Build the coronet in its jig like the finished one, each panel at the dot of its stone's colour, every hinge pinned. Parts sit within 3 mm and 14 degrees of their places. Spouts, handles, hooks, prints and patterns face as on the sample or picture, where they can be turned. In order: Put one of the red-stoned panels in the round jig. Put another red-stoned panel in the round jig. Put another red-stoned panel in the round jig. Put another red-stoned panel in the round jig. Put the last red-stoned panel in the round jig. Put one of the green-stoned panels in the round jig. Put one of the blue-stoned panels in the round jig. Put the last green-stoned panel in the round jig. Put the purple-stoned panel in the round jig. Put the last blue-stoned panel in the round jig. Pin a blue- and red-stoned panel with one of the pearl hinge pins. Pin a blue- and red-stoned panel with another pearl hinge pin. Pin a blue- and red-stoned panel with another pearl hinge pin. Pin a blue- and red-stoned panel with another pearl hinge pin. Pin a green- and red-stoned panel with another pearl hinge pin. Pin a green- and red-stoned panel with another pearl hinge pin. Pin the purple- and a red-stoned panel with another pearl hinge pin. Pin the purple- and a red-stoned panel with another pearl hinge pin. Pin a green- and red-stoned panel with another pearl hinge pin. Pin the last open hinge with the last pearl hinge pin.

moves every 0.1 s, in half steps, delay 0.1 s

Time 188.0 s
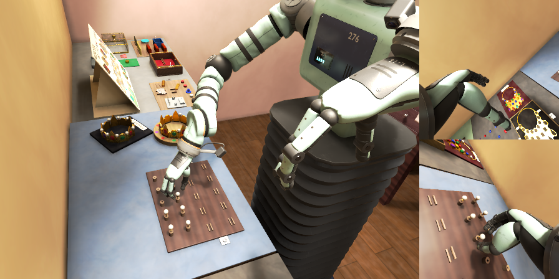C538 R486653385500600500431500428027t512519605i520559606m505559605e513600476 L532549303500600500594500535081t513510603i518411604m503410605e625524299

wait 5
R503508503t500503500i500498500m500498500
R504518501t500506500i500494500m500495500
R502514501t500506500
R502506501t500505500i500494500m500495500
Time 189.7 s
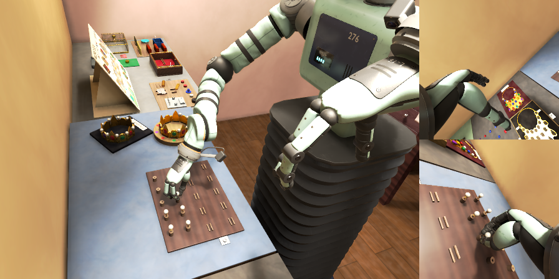C538 R486656385500600500431500428004t512531604i520547605m505549605e514601475 L532549303500600500594500535081t513510603i518411604m503410605e625524299

hold
R500494503
R500480503
R500462506
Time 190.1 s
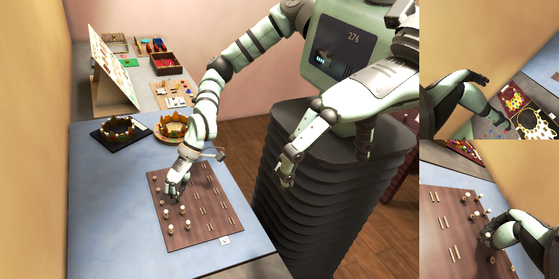C538 R486656385500600500431500428003t512531604i520546605m505548605e513601475 L532549303500600500594500535081t513510603i518411604m503410605e625524299

R499446520500496500500
R494438537500494500500
R488446566499488502500e477466570
R483462593499482502500
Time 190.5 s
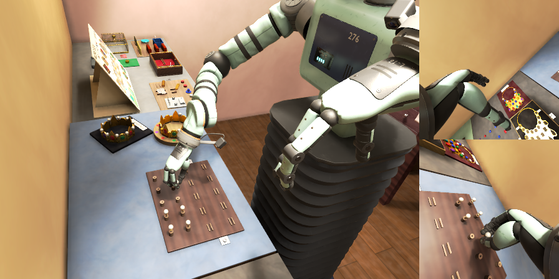C538 R485644390500600499433499425003t512531604i520546605m505548605e509596485 L532549303500600500594500535081t513510603i518411604m503410605e625524299

R481478608499476502500
R480488609499474502500
R478494608497474500500
R480498609497472500500
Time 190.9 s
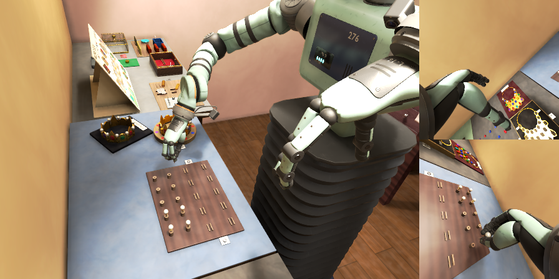C538 R480640413498600498448497415003t512531604i520545605m505548605e510587508 L532549303500600500594500535081t513510603i518411604m503410605e625524299

R480498609497472500500
R480500609497472500500
R480502607497474500500
R480504604499478502500
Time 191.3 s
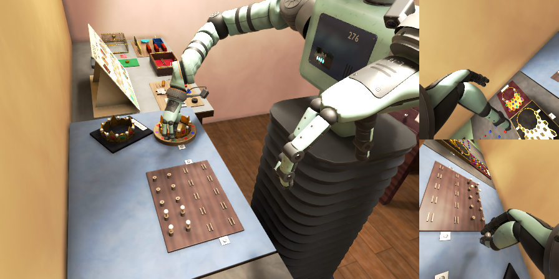C538 R476640437498600495467495406003t512531604i520545605m505548605e514574525 L532549303500600500594500535081t513510603i518411604m503410605e625524299

R483508591499484502500
R486512572500488500500
R492518543500492500500
R499522520
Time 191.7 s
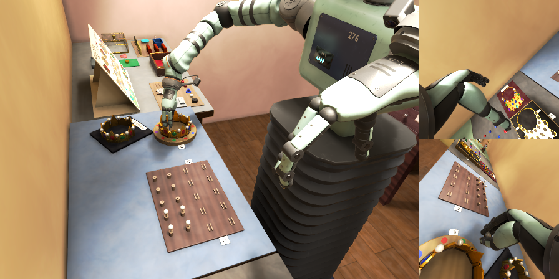C538 R472643455498600494478494403003t512531604i520545605m505548605e519572532 L532549303500600500594500535081t513510603i518411604m503410605e625524299

R500514506
hold
R503498500
hold
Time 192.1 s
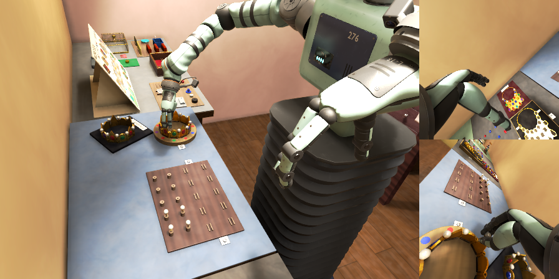C538 R472646456498600494478494403003t512531604i520545605m505548605e519573531 L532549303500600500594500535081t513510603i518411604m503410605e625524299

hold
hold
R503500500499500504500
R506502500499500510500
R504508501
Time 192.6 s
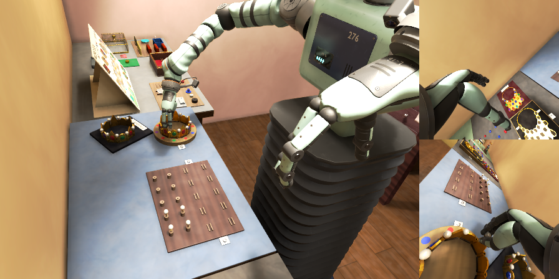C538 R472646456496600494478493403003t512531604i520545605m505548605e520573532 L532549303500600500594500535081t513510603i518411604m503410605e625524299

R503514500
R503516500
R502514501
R502508501
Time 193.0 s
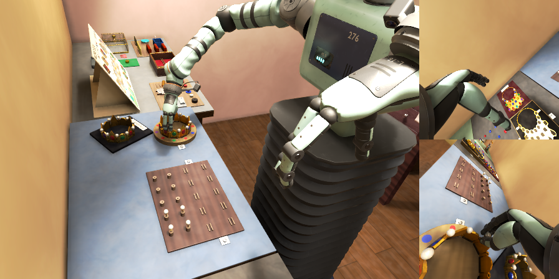C538 R472650456494600494479493403003t512531604i520545605m505548605e520576531 L532549303500600500594500535081t513510603i518411604m503410605e625524299

hold
hold
R502496501
hold
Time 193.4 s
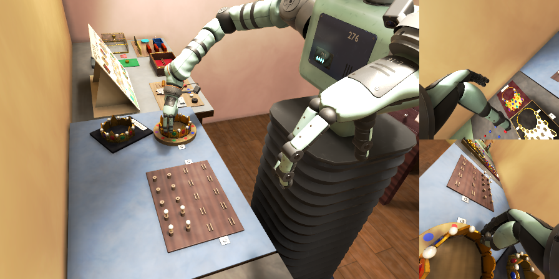C538 R472651456494600494479493403003t512531604i520545605m505548605e520576531 L532549303500600500594500535081t513510603i518411604m503410605e625524299

hold
R502500501
Rt500498500i500503500m500503500
R503500500t500492500i501509500m500508500
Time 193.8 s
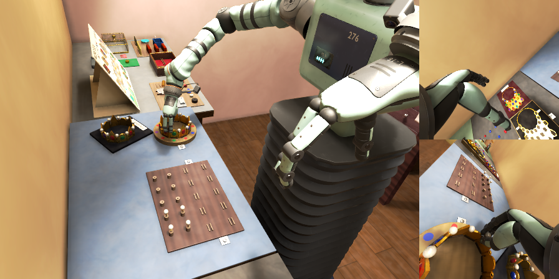C538 R472651456494600494479493403003t512531604i520546605m505548605e520576531 L532549303500600500594500535081t513510603i518411604m503410605e625524299

Rt500489500i500513500m500510500
Rt500490500m500508500
hold
hold
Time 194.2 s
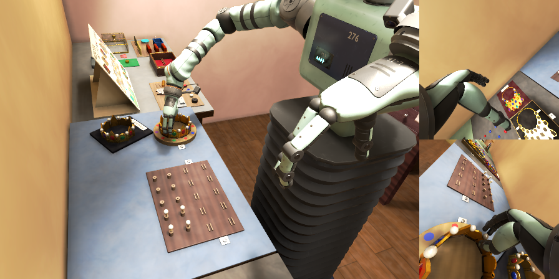C538 R472651456494600494479493403024t512521604i520558605m505558605e520576531 L532549303500600500594500535081t513510603i518411604m503410605e625524299

hold
hold
hold
R501480498
R502466491
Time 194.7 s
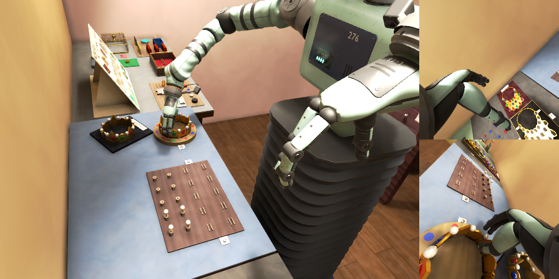C538 R472650456494600494479493403027t512519604i520559605m505559605e520576531 L532549303500600500594500535081t513510603i518411604m503410605e625524299

R504464464500508500500
R508468436501516498500
R510476414503522497500
R512484400503526497500
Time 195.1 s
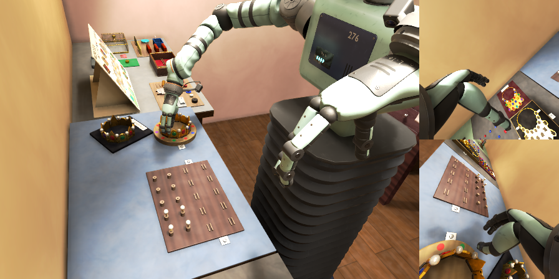C538 R474644443494600496469494405027t512519604i520559605m505559605e515574526 L532549303500600500594500535081t513510603i518411604m503410605e625524299

R512488394501532498500
R509492394500536497500
R509494394500540497500e490572413
R510496396501540498500
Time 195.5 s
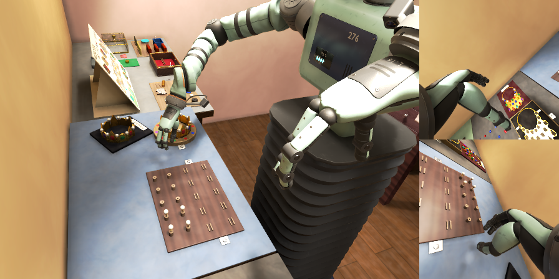C538 R475642419496600498445496416027t512519604i520559605m505559605e510587509 L532549303500600500594500535081t513510603i518411604m503410605e625524299

R512498397501540498500
R513498395500540497500
R512498394500538497500
R512502397500536497500
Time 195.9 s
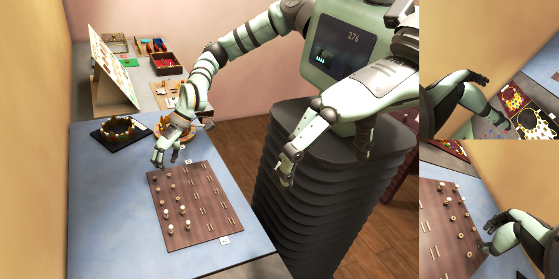C538 R477642396498600500423498436027t512519604i520559605m505559605e510597484 L532549303500600500594500535081t513510603i518411604m503410605e625524299

R512510400500532497500
R511516404500528497500
R510526421498524499500
R510534443500516500500e521492423
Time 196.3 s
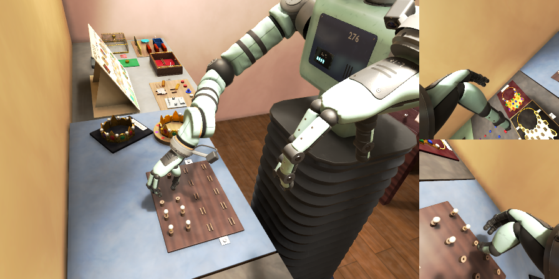C538 R479646374500600500411500454027t512519604i520559605m505559605e515599459 L532549302500600500594500535081t513510603i518411604m503410605e625524299

R506534468500508500500
R502530491
R502516501
hold
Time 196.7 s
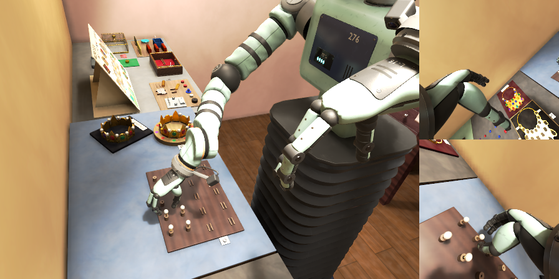C538 R480653370500600500409500458027t512519604i520559605m505559605e518598452 L532549303500600500594500535081t513510603i518411604m503410605e625524299

hold
hold
hold
R502508501t500504500i500496500m500495500
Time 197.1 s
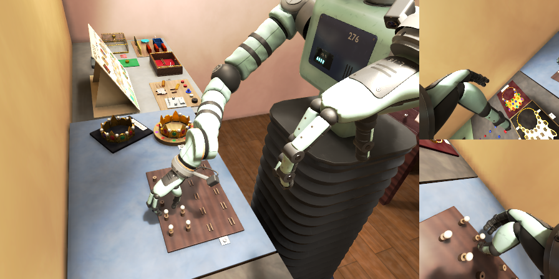C538 R480653370500600500409500458027t512519604i520559605m505559605e518598452 L532549303500600500594500535081t513510603i518411604m503410605e625524299

R500518500
R502514501i500495500m500495500
R502506501t500503500i500495500m500495500
Rt500503500i500495500m500495500
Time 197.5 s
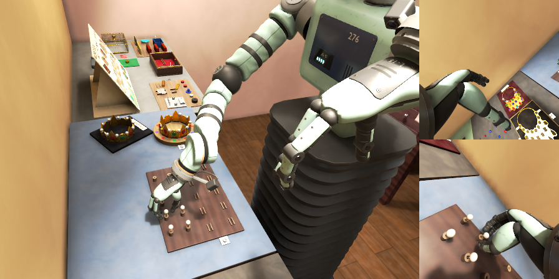C538 R480656369500600500409500458017t512523604i520553605m505553605e519599451 L532549303500600500594500535081t513510603i518411604m503410605e625524299

Ri500495500m500495500
Rt500503500i500495500m500496500
Rt500503500m500497500
Rt500503500
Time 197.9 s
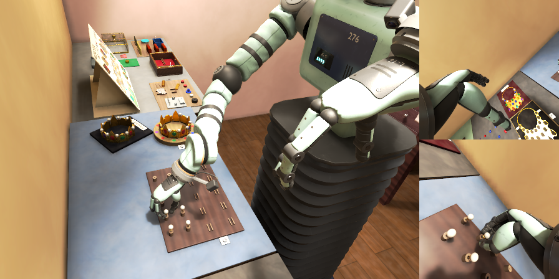C538 R480656369500600500409500458008t513527604i520548605m505548605e519599451 L532549303500600500594500535081t513510603i518411604m503410605e625524299

Rt500503500
Rt500504500
Rt500502500
Ri499499500m500499500
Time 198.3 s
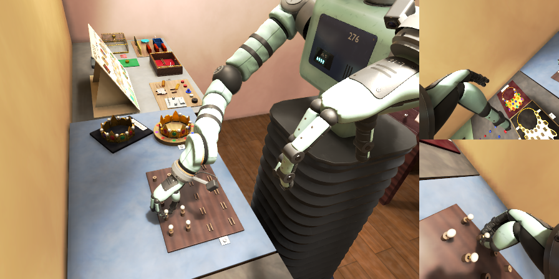C538 R480656369500600500409500458004t513530604i520547605m505547605e519599451 L532549303500600500594500535081t513510603i518411604m503410605e625524299

R502494504
R502480504
R502464504i500498500m500498500
R498448517
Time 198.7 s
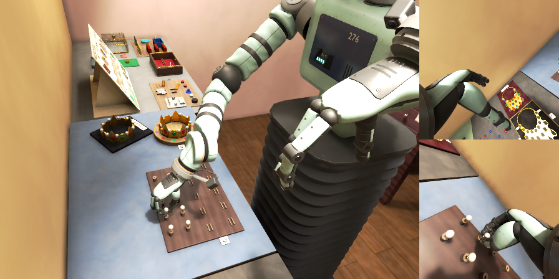C538 R480653370500600500409500458004t513530604i520546606m505546605e518598452 L532549303500600500594500535081t513510603i518411604m503410605e625524299

R497438534t500501500i500499500m500500499
R491446563499498502500i500498499m500498499e477502564
R486462590t500502500e477504588
R484476602500498500500e483506596
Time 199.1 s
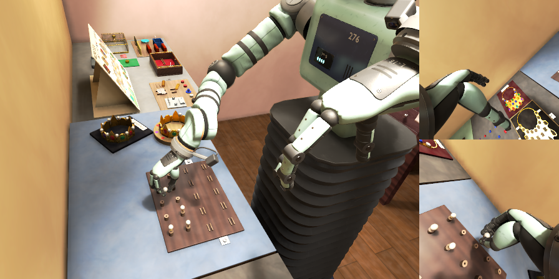C538 R478642382499600499410499457002t513530604i520545605m505544605e513599467 L532549303500600500594500535081t513510603i518411604m503410605e625524299

R484488605502496501500m500499500e491504600
R485494606500496503500e496500602
R484496608500496503500
R483500606
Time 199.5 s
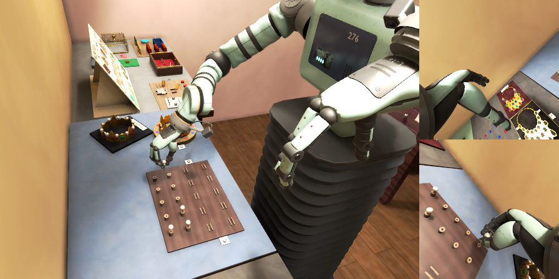C538 R474640405497600499411497454002t513530605i520545605m506544605e513599489 L532549303500600500594500535081t513510603i518411604m503410605e625524299

R484500605499496502500t500501500
R485498606499496502500
R485498606500496503500
R484500605e519460588
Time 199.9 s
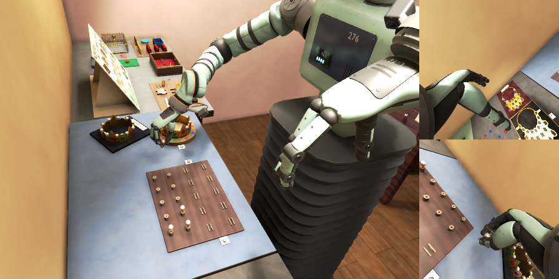C538 R471640428495600498413495451002t513530605i520545605m505544605e517595511 L532549303500600500594500535081t513510603i518411604m503410605e625524299

R482500603499498502500
R484500602499498502500t500501499
R486504599500496503500
R487508586
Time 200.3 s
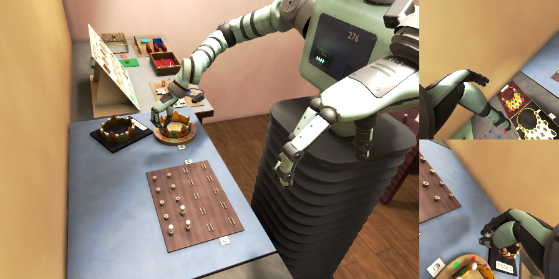C538 R467641450494600497414493450002t513530604i520545605m505544605e523585528 L532549303500600500594500535081t513510603i518411604m503410605e625524299

R490512567
R493518542t501502500
R497522519
R502514504
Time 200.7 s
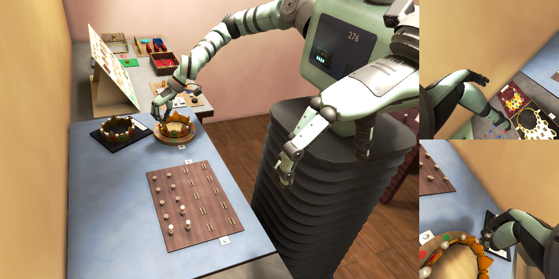C538 R465645460493600498414493449002t513530605i520545605m505544605e526582533 L532549303500600500594500535081t513510603i518411604m503410605e625524299

hold
hold
Rt500501499
hold
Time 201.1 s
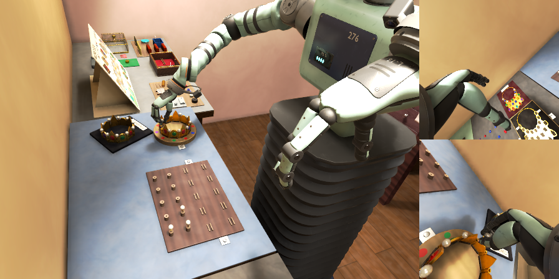C538 R465646460493600498414493449002t513530605i520545605m505544605e526583533 L532549303500600500594500535081t513510603i518411604m503410605e625524299

R502498501
hold
Rt500502500
hold
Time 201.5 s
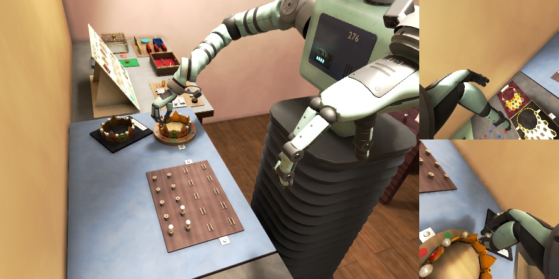C538 R465646460493600498414493449002t513530604i520545605m505544605e526583533 L532549303500600500594500535081t513510603i518411604m503410605e625524299

hold
hold
hold
hold
R500498500502500501500
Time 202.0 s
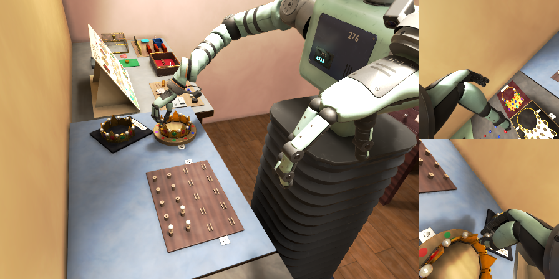C538 R465646460493600498414493449002t513530604i520545605m505544605e526583533 L532549303500600500594500535081t513510603i518411604m503410605e625524299

R498502499506500502500t499501500
R500508500
R502512501
R502514501
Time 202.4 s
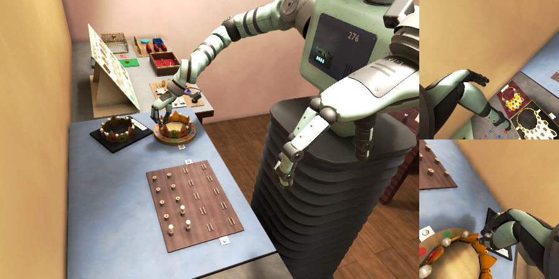C538 R465648460493600500414494449002t512530605i520545605m505544605e526584532 L532549303500600500594500535081t513510603i518411604m503410605e625524299

R502514501
R502508501t500501499
hold
hold
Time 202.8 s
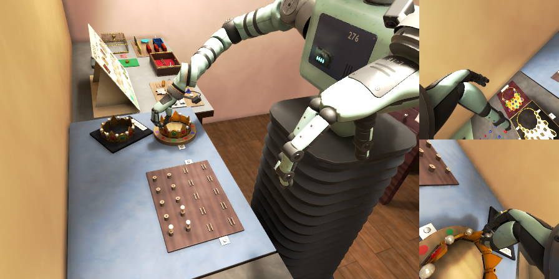C538 R465650460493600500414494449002t512530604i520545605m505544605e526586531 L532549303500600500594500535081t513510603i518411604m503410605e625524299

Rt501502500
hold
hold
R503500500t500501500
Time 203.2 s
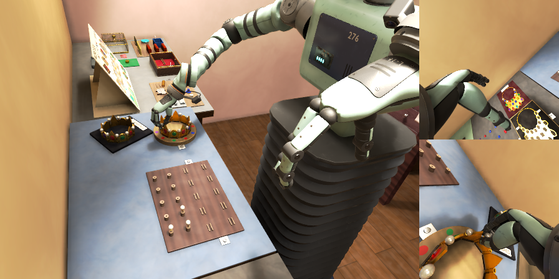C538 R465650460493600500414494449002t513530605i520545605m505544605e526586531 L532549303500600500594500535081t513510603i518411604m503410605e625524299

Rt499500500i500499500
R502500501t500499500i500501500m500501500
Rt500498500i500502500m500502500
Rt500497500i500503500m500503500
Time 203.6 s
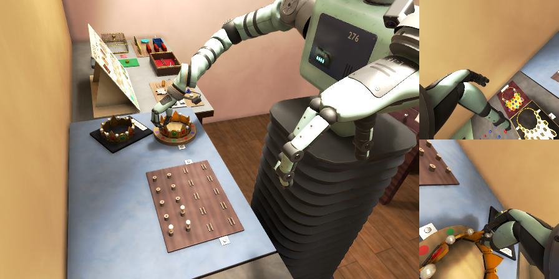C538 R465651460493600500414494449004t513529605i520545605m505545605e527586531 L532549303500600500594500535081t513510603i518411604m503410605e625524299

Rt500496500i500504500m500504500
Rt500491500i500510500m500511500
Rt500492500i500511500m500512500
Rt500495499i500509500
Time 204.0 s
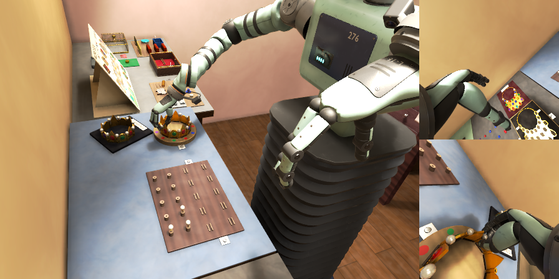C538 R465651460493600500414494449020t513521605i520554605m506555605e527586531 L532549303500600500594500535081t513510603i518411604m503410605e625524299

hold
hold
hold
hold
R503478500
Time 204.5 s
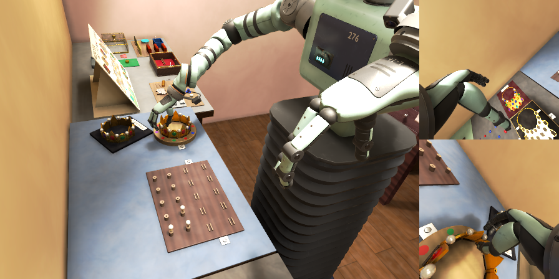C538 R465651460493600500414494449026t513520604i520559605m506559605e527586531 L532549303500600500594500535081t513510603i518411604m503410605e625524299

R504460493t500500501
R510452469501502498500
R520452440501504498500
R528466416500506497500e471526451
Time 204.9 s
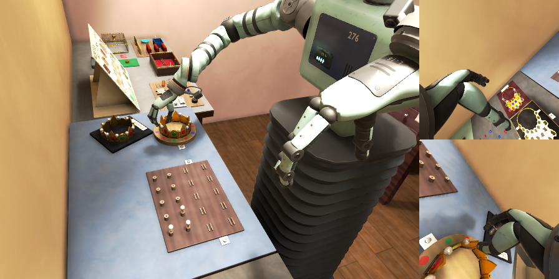C538 R467642453493600501413495450027t513520605i520559605m506559605e524585529 L532549303500600500594500535081t513510603i518411604m503410605e625524299

R532480398500510497500e469542431
R534490392498510499500e472552416
R534494392498510499500
R533496394500512497500
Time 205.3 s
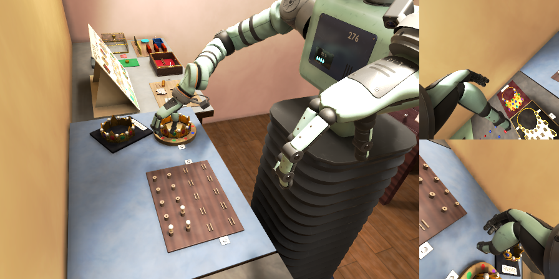C538 R474640430495600501410496457026t513520605i520559605m506559605e518596512 L532549303500600500594500535081t513510603i518411604m503410605e625524299

R533496394500512497500
R536498394500512497500
R535498395498512499500e500526389
R535498395498512499500e504516390
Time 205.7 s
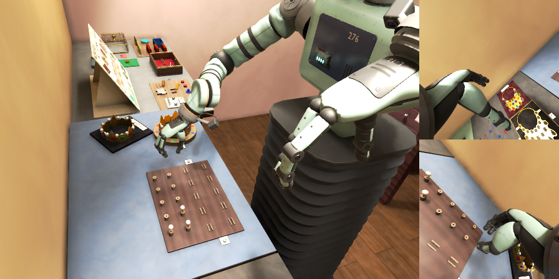C538 R481640406498600501406498466026t513520605i520559605m506559605e516604487 L532549303500600500594500535081t513510603i518411604m503410605e625524299

R535502395497512497500e511510389
R533510397497510497500e517504391
R531520403498508499500e519496398
R527534423498506499500
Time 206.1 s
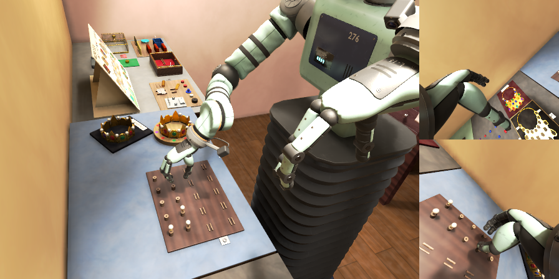C538 R488643382500600501403500474026t513520605i520559605m506559605e520605463 L532549303500600500594500535081t513510603i518411604m503410605e625524299

R520544443498504499500
R509540471
R504534493
R500518503
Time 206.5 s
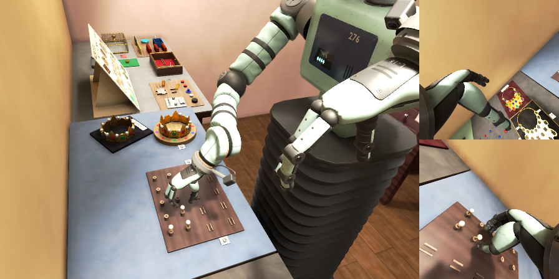C538 R491652373500600501403500476026t513520605i520559605m506559605e523604454 L532549303500600500594500535081t513510603i518411604m503410605e625524299

hold
hold
hold
hold
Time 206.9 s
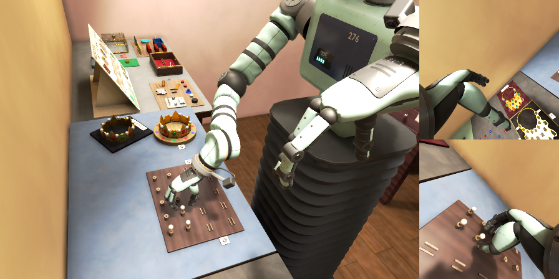C538 R491653374500600500403500476026t513520605i520559605m506559605e523604454 L532549303500600500594500535081t513510603i518411604m503410605e625524299

R502508501t500506500i500496500m500495500
R499518502
R499514502t500506500i500496500m500495500
R502506501t500505500i500496500m500495500
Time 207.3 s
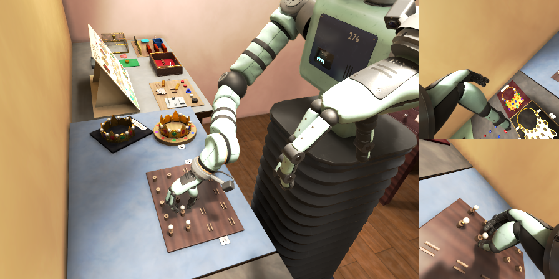C538 R490656373500600500403500476017t513525605i520555605m506554605e523605454 L532549303500600500594500535081t513510603i518411604m503410605e625524299

Rt500505500i500496500m500495500
Rt500505500i500496500m500495500
Rt500504500i500496500m500495500
Ri500496500m500497500
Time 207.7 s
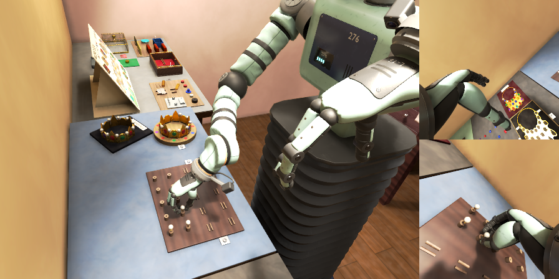C538 R490656373500600500403500476006t513531605i520551605m506548605e524605453 L532549303500600500594500535081t513510603i518411604m503410605e625524299

Rt500503499i500499500m500499500
Rt500503499m500499500
Rt500503499
Ri500499500
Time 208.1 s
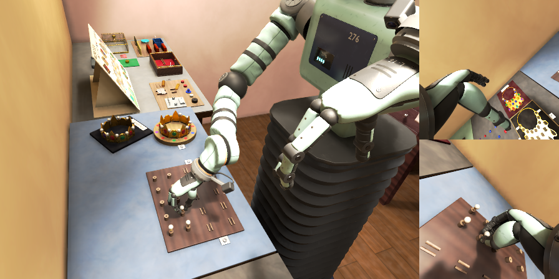C538 R490656373500600500403500476003t513533604i520550605m506547605e524605453 L532549303500600500594500535081t513510603i518411604m503410605e625524299

hold
R500494503
R500480503
R500462506e492494503
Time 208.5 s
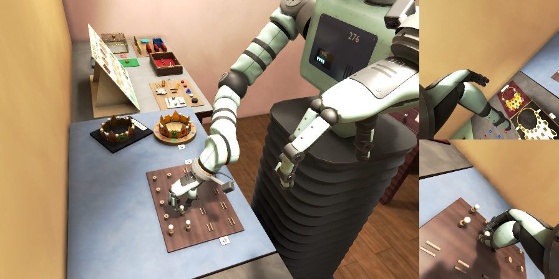C538 R490655373500600500403500476002t513533604i520549605m506546605e523605454 L532549303500600500594500535081t513510603i518411604m503410605e625524299

R496444520499502502500e487496518
R489434541e484502534
R483446569502502501500e485508558
R475464594502504501500e486512578
